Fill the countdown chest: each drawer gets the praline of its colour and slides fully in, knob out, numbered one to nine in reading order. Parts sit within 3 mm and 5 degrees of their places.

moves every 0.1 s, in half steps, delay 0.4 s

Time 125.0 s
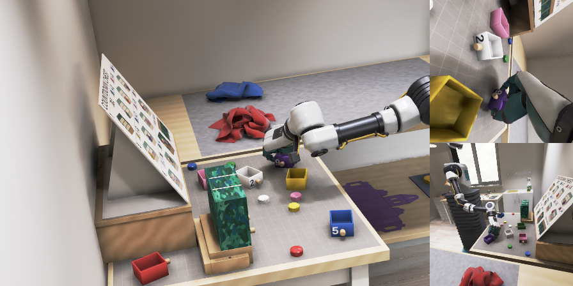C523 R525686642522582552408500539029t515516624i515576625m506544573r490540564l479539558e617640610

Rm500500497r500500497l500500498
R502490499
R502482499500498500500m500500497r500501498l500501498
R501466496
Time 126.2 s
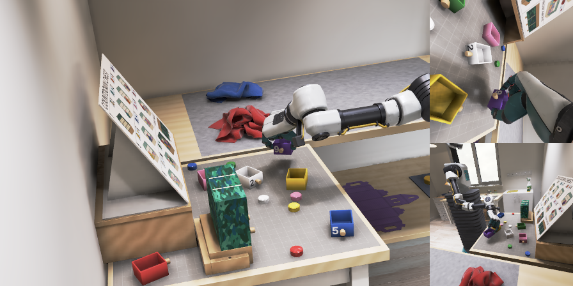C523 R525672637513582556403499524028t515516624i515575625m506544563r490541556l478542551e620640613

R499494446502460500500
R501496447500460500500
R501496447500460500500
R501496447502460500500
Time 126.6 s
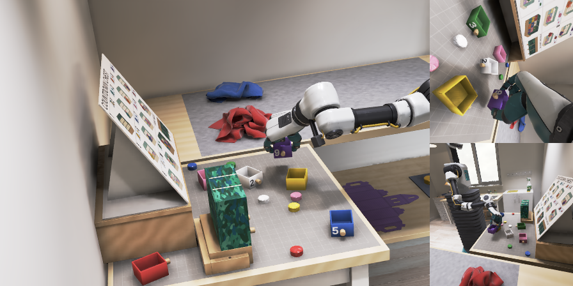C523 R524672627500581558400500500029t515516624i515575625m506545563r490543556l478542551e626643613

R499494448502460500500
R501494449500460500500
R501494449500460500500
R499494448500460502500
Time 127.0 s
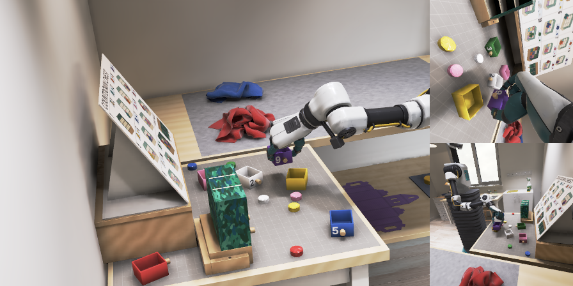C523 R523671617483581557404500471029t515516624i515575625m506545563r490543556l478542551e631644612

R499496448500460500500
R501496449500460500500
R499494448500460502500
R498496450500460502500
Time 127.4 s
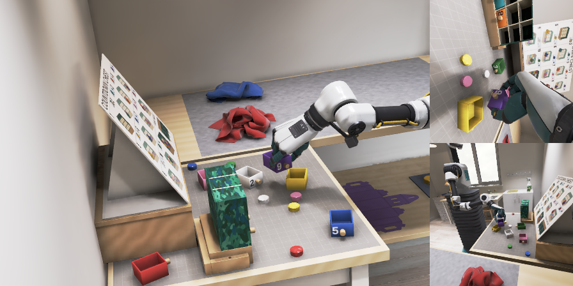C523 R522671606468580550416500446029t515516624i515575625m506545563r490543556l478542551e633645612

R498494450502460500500
R498494450502460500500
R499494448500460500500
R498496450500460502500
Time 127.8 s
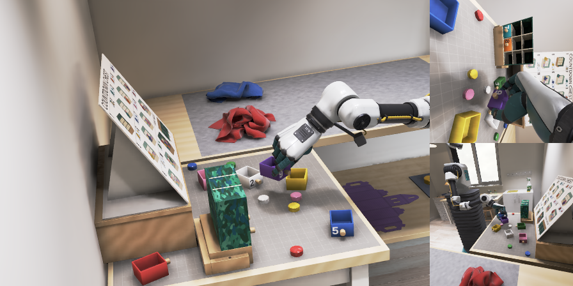C523 R521671595454580539435500424029t515516624i515575625m506545563r490543556l478542551e633645612

R498494450500460502500
R498496450500460500500
R498494450500460500500
R498494452500462500500
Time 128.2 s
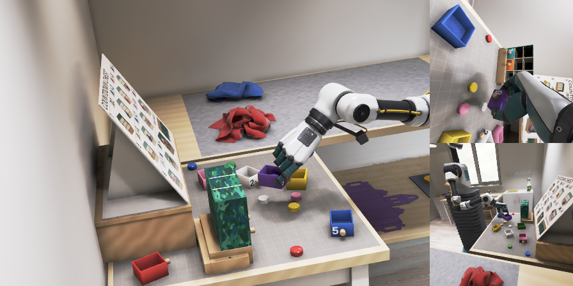C523 R520670584444579526459501409029t515516624i515575625m506545563r490543556l478542551e631645611

R497494454500464500500
R498496460498468500500
R499496471498476501500
R500496484500486502500
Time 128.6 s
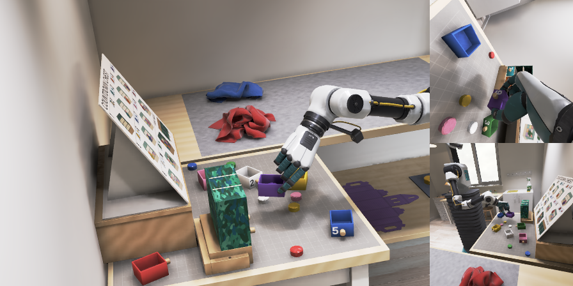C523 R519670574439578510485501401029t515516624i515575625m506545563r490543556l478542551e626644610

R502496492500494500500
hold
hold
hold
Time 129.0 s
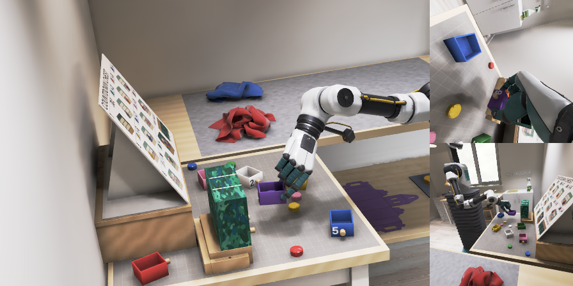C523 R519669567437578498503500400029t515516624i515575625m506545563r490543556l478542551e622643608

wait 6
R491508496500504508500
R480520491500508516500
R474526489500510523500
R472524487500510523500
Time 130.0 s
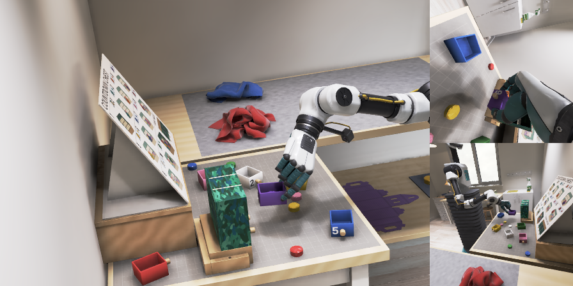C523 R519669567438578498504500400029t515516624i515575625m506545563r490543556l478542551e622643608

R474518489501508519500
R477508492501506511500
R483500496500504506500
R486498497
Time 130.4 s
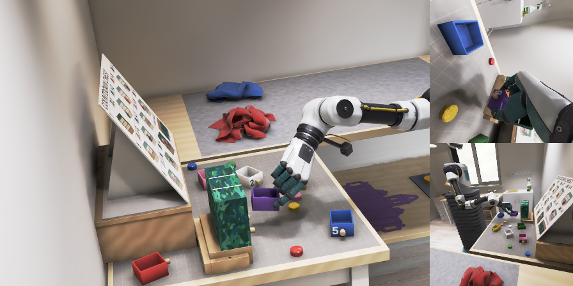C523 R513674566428569502497500400029t515516624i515575625m506545563r490543556l478542551e624645602

R491500494
R494502492
R498506491
R500504494
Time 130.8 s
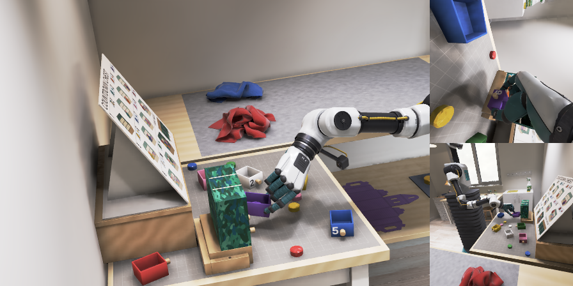C523 R509676565425565504494500400029t515516624i515575625m506545563r490543556l478542551e623645599

R501502494
R499498498
R496494501499496496500
R491490502500494492500
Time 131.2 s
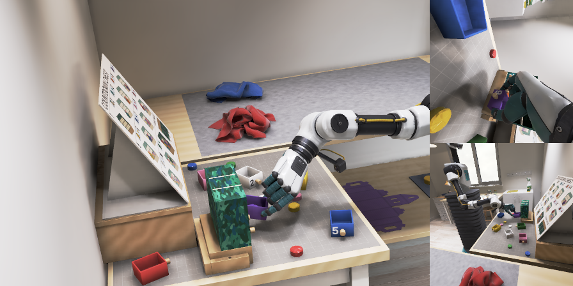C523 R508677563425565504494500400029t515516624i515575625m506545563r490543556l478542551e622645597

R488484505500490484500
R486484507501486478500
R479478509501482478500t500518497
R479482509501480480500
